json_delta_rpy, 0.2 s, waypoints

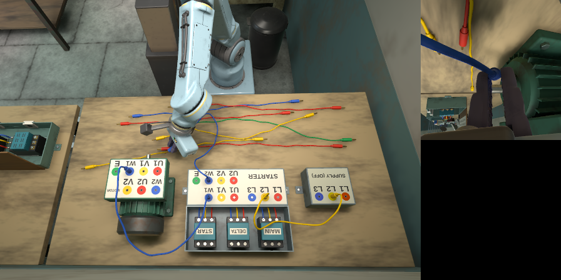R -126 -465 87, -39 -22 -89, 50 -87 0, 10. Base. Camera 13 -753 779, -3 40 -92, 100 -1 -4

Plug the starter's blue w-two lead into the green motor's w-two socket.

{"arm": {"position": {"x": 5.1, "y": 6.6, "z": 21.9}, "rotation": {"roll": 3.1, "pitch": -5.5, "yaw": -6.9}, "grip": 0.00}}
